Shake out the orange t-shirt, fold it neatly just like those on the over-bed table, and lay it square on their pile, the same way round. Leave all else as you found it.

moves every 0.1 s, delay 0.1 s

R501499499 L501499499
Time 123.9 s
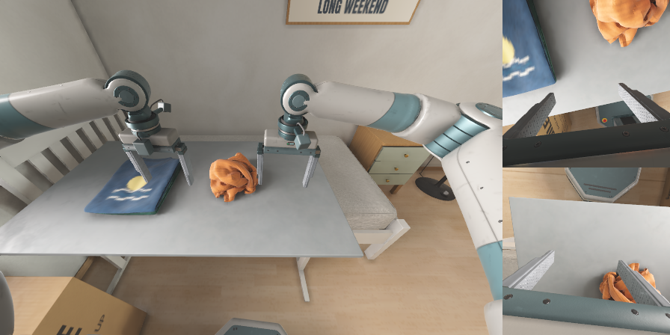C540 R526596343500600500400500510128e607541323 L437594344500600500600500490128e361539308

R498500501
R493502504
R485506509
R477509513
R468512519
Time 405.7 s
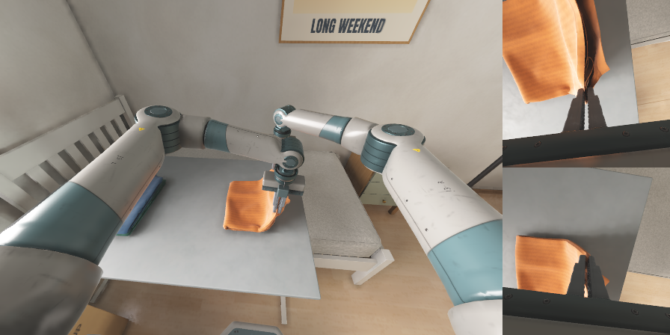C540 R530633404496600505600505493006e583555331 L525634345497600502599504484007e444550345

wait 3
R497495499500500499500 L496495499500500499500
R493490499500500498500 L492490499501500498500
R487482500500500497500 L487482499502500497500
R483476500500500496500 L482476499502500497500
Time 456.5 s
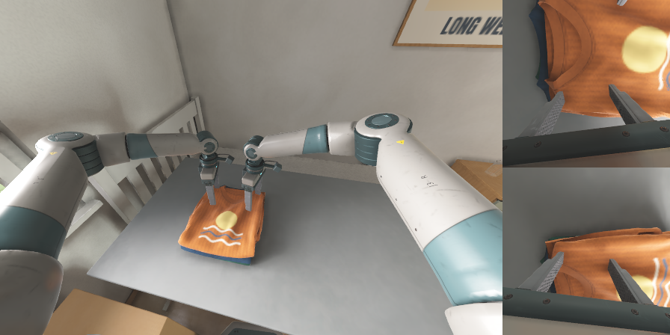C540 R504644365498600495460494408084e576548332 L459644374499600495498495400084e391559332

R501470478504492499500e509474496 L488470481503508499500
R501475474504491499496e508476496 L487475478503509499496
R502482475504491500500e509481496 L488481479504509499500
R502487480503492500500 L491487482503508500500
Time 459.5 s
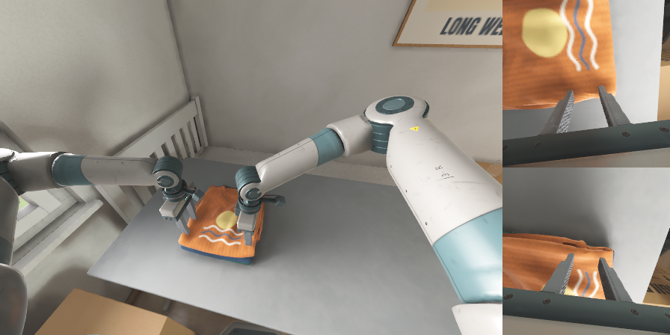C540 R500645325500600499478499402050e577541332 L444646336500600500479499402050e365559313

R501507499 L501507499
R501507499 L500507499
R501507499 L500507499
R501507499 L500507499
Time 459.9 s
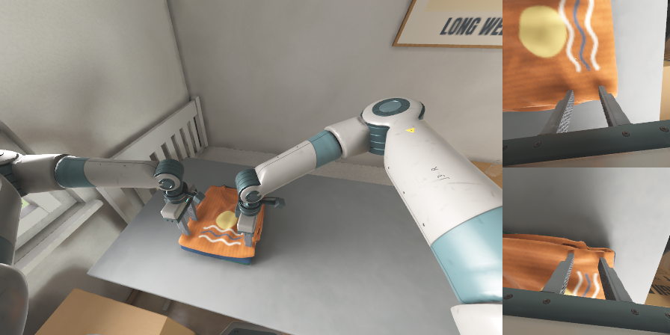C540 R500648325500600499478499402050e576542332 L444648336500600500479500402050e365561313

R500507499 L501507499
R500507499 L501507499
R500507499 L501507499
R501508499 L501507499
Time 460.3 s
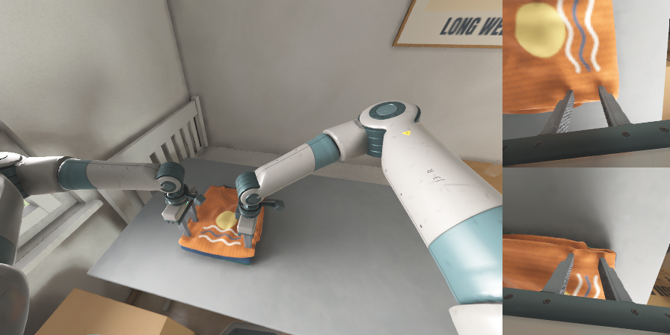C540 R500650325500600499478499402050e575544333 L444651336500600500479499402050e365562313

R501508499 L501507499
R501508499 L501507499
R501508499 L501508499
R501508499 L500508499
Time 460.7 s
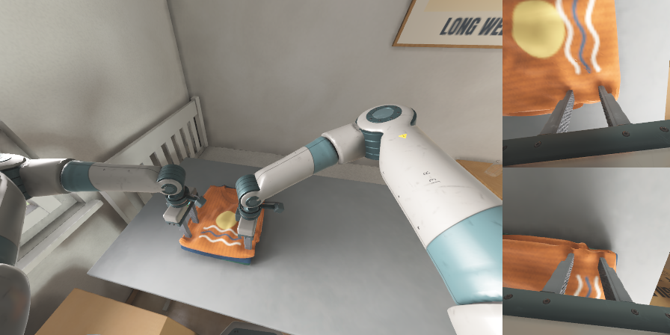C540 R500653325500600499478499402050e575546333 L444653336500600500479500402050e365563313

R501499499 L501499499
hold
L500495499
hold
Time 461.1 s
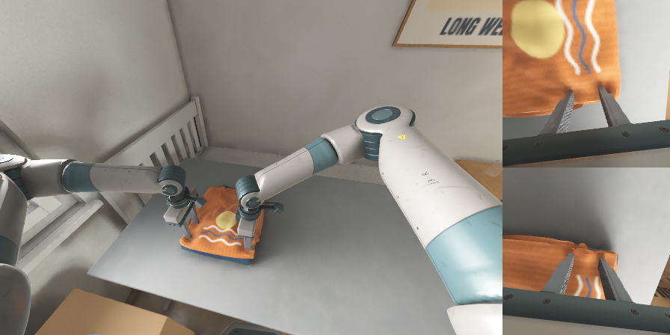C540 R500653325500600500478499402050e575546333 L444653336500600500479500402050e365563313

hold
L501499499
R501499499 L501499499
R501494499 L501495499
R501488499501499500500 L501490499
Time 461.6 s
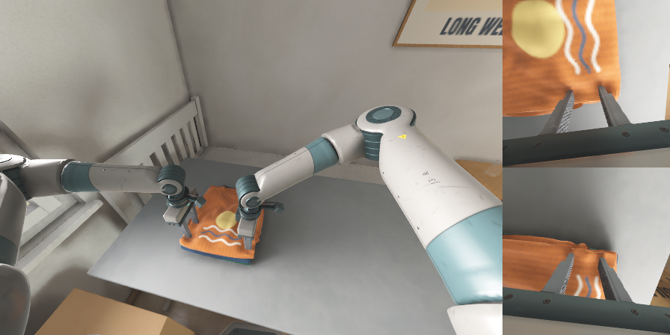C540 R500653325500600499478499402050e575546333 L444652336500600500479500402050e365563313

R501479499 L501480499
R500472499501499500497 L501472498501501500505
R494471503 L498466500
R487474508 L494465501500501500510
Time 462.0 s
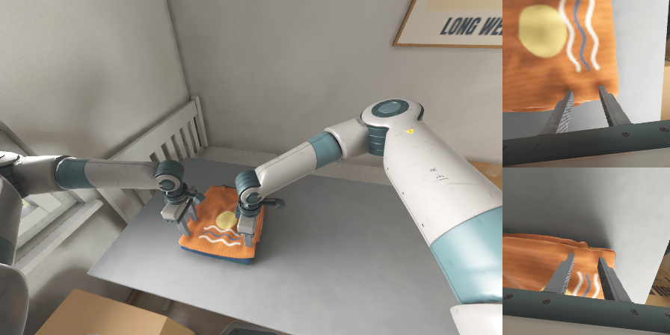C540 R500645325500600500479500402047e576541332 L443645336500600500479500402055e364560312

R479481513 L489468504
R472487517500500500497 L485473505500500500507
R469492519e472499502 L483476506
R467496520 L481478507500500500508e487488485
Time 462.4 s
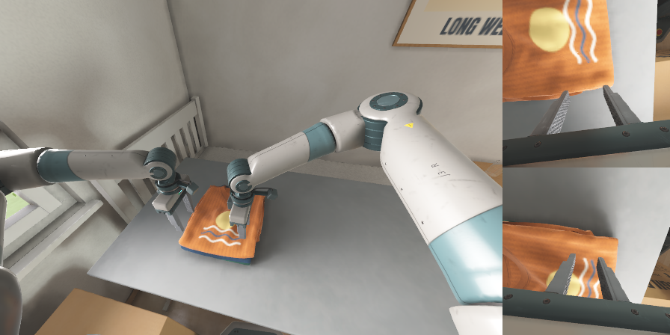C540 R492641330500600500479500402044e570539332 L439636338500600500478500402068e361556309

R468502519 L480479507e488490486
R469508519500500500496 L479480508500500500504e488489485
R474513516 L481484507
R480514513 L484488506
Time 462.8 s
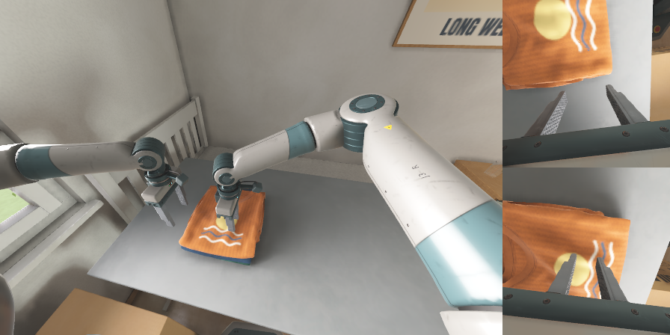C540 R483643336501600500479500402040e560542333 L433631340500600500478500402080e357553304

R488510508 L489492504
hold
R498501501
hold
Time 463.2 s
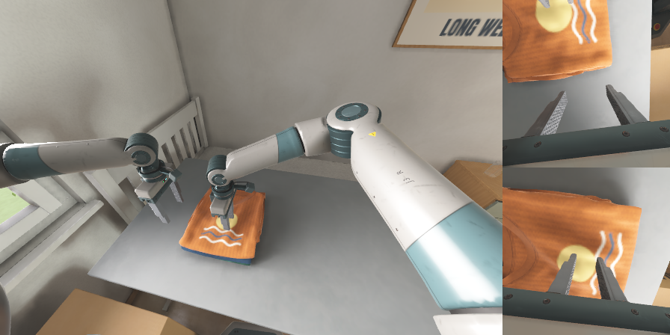C540 R480646339500600500479500402040e557545333 L430630341500600500478500402080e356553302

hold
hold
R500501499
R501503498
R501506498
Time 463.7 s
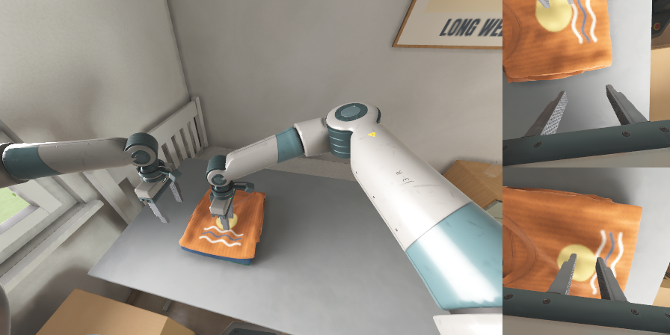C540 R479646339500600500479500402040e557545333 L430630342500600500478500402080e356553302

R501507499
R501507499
R501507499
R501507499
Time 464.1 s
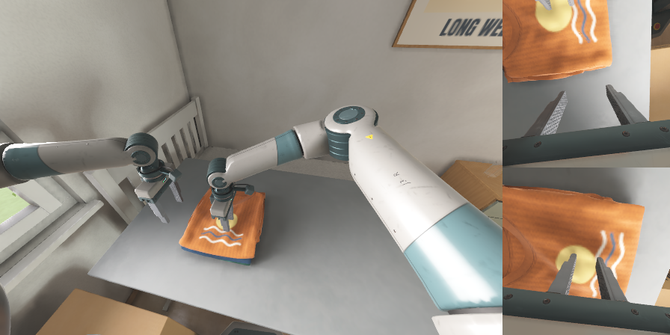C540 R479649339500600500479500402040e557547334 L430630342500600500478500402080e356553302

R501507499
R501507499
R501507499
R501507499
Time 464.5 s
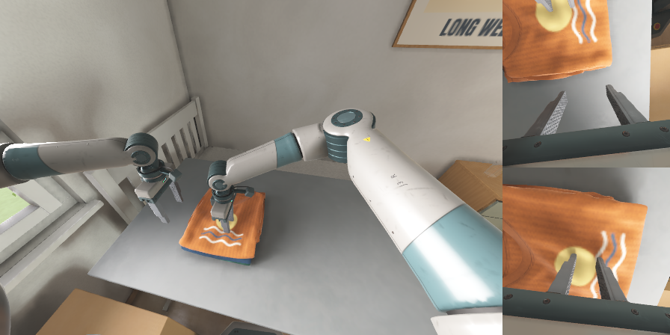C540 R479651339500600500479500402040e557548334 L430630342500600500478500402080e356553302

R501507499
R501507499
R500507499
R500508499
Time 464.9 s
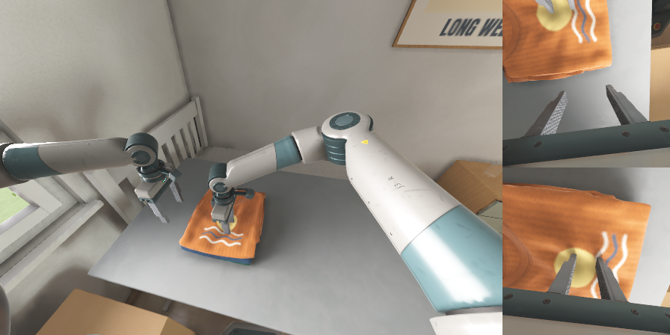C540 R479654339500600500479500402040e556550334 L430630342500600500478500402080e356553302

R501507499
R501505499
R501498499
hold
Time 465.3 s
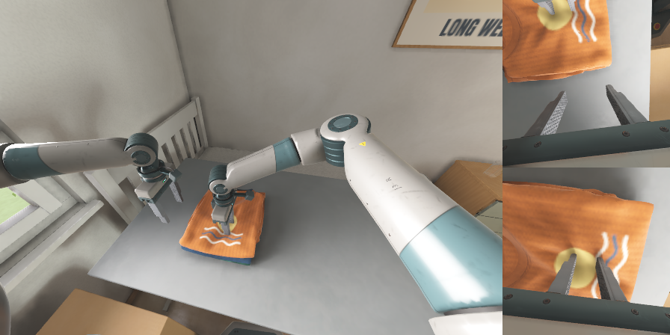C540 R479655339500600500479500402040e556551334 L430630342500600500478500402080e355553302

hold
hold
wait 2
R501492498
R501484498500500501500
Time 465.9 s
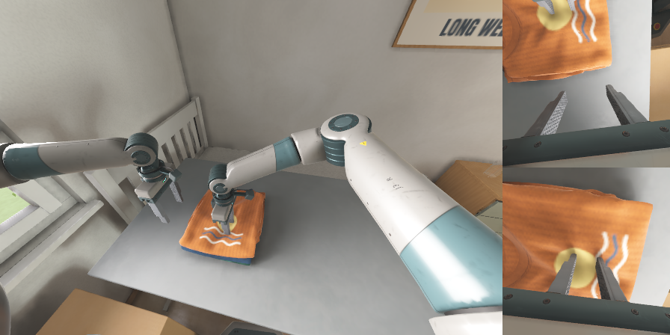C540 R479654339500600500479500402040e556551334 L430630342500600500478500402080e356553302

R502471498
R504462497500500501509
R512458495
R522460491500500500515e523471497
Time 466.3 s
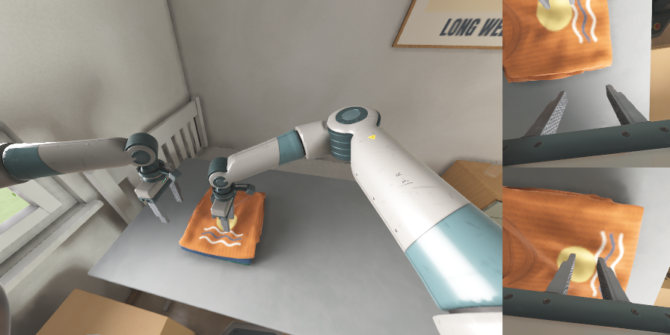C540 R480644338499600500479500402049e560544333 L430630341500600500478500402080e356553302

R532466489e531472496
R538471488500500500509
R542477487
R544481486500500500509
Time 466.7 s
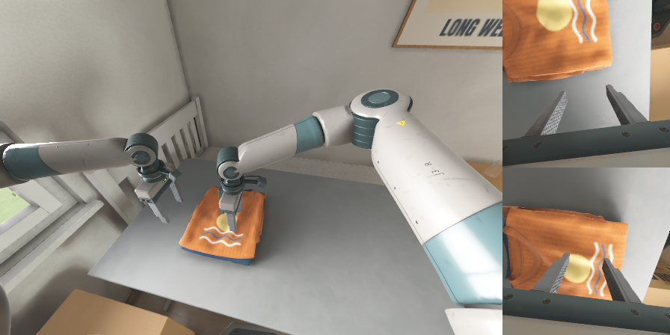C540 R491635335499600501479501402068e570536332 L430630342500600500478500402080e355553302

R546485486
R546487486499500499504
R540491488e536490491
R532494489
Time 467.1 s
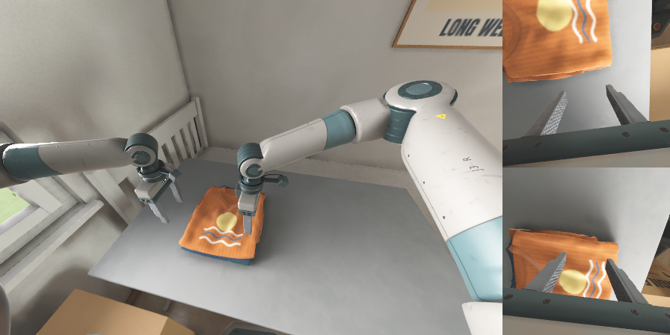C540 R504631331499600500479500402081e584532329 L430630342500600500478500402080e355553302

R521497493500500500500
hold
hold
hold
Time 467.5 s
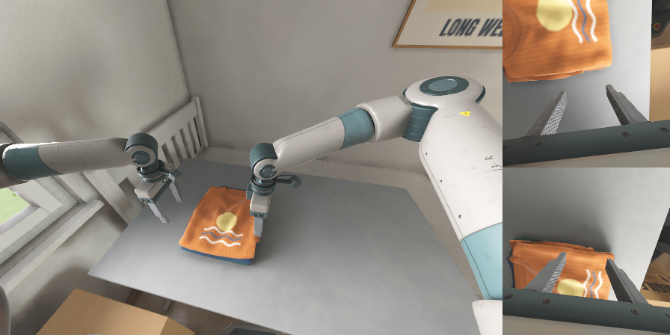C540 R509630329499600500479500402081e589531328 L430630342500600500478500402080e355553302

hold
R505497496 L500496497500500500503
R509495492500500500505 L500494495501500500506
R516491486501500500500 L499490493
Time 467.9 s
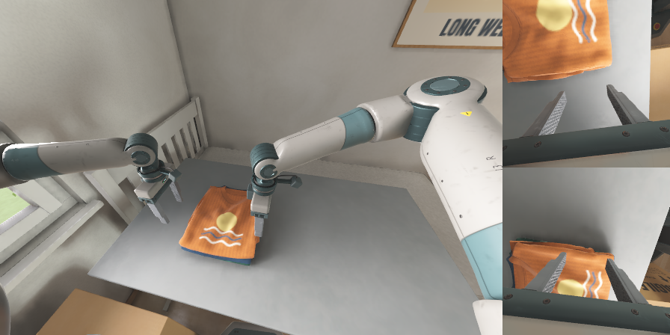C540 R510630329499600500479500402084e590530327 L430629341500600500478500402086e355552301

R522488480501500500508 L498487490501500500505
R529484475502500499500 L497482487502500500500
R535481471502500499506 L496479485502500500506
R539480468502500499500 L496477483502500500500
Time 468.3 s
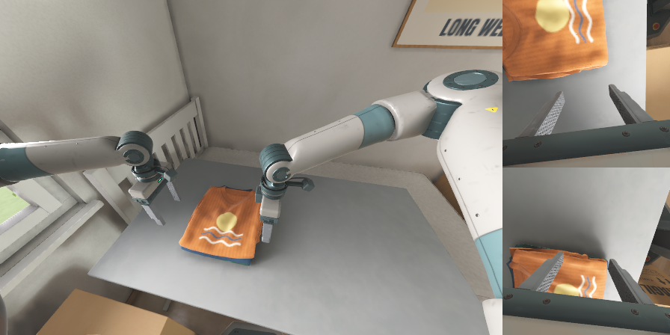C540 R519625321500600503479502402098e597527324 L428624337501600503478503402097e353551298

R540479466502500499505e536482479 L495476483502500500506
R541479466e537481476 L495477483502500499500
R540479466502500499506e537481475 L495476483502500499506
R540479466e538481472 L494476482502500499500
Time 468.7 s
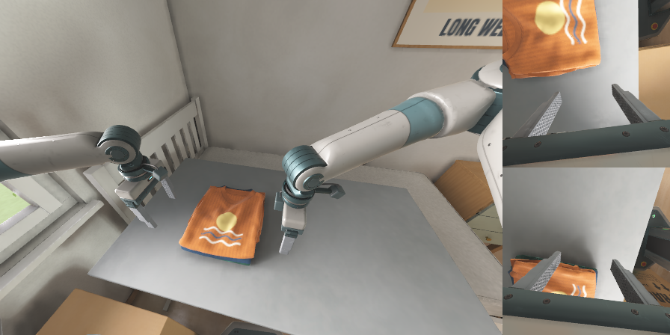C540 R530619312500600505479505402109e608520317 L427618333501600505479505402109e349549293

R533483472 L495477483502500500500
R523488481 L497484487
hold
L499496497
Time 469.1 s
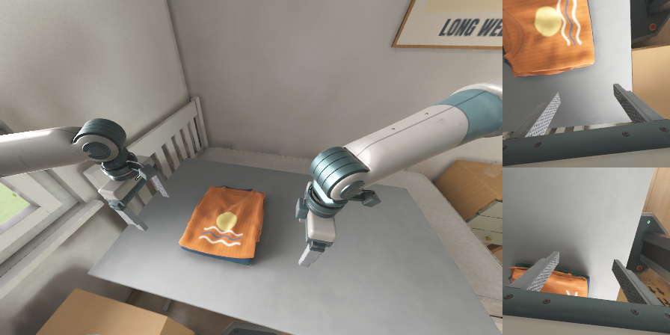C540 R538614306500600506479506402109e616517311 L425612329502600507478507403109e347547290

hold
hold
hold
hold
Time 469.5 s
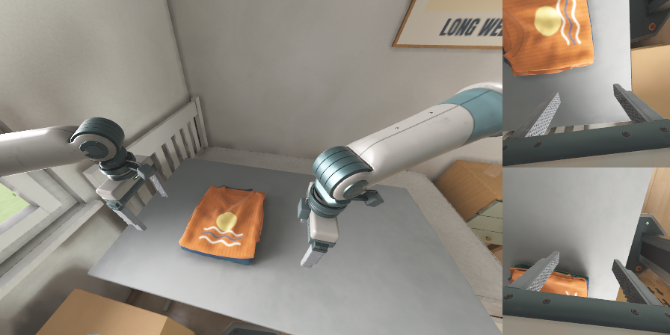C540 R538614305501600505479505402109e616516310 L425612329501600506479507403109e347547289

hold
hold
hold
hold
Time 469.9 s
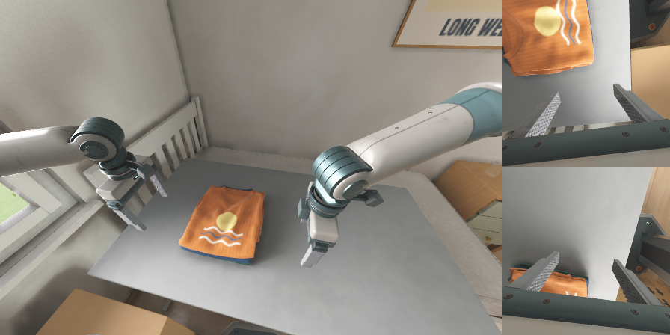C540 R538614305501600505479505402109e616516310 L425612329501600506479506403109e347547289

L501499499
hold
hold
hold
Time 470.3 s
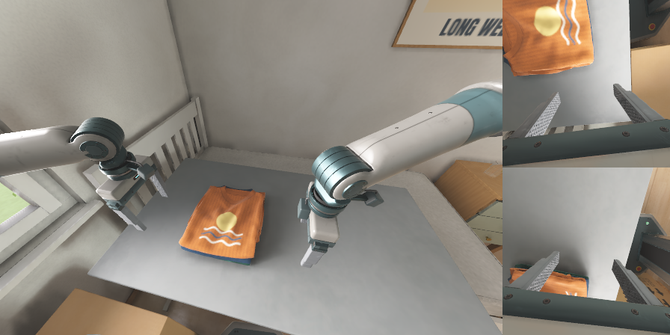C540 R538614305501600505479505402109e616516310 L425612329501600506479506403109e347547289

done
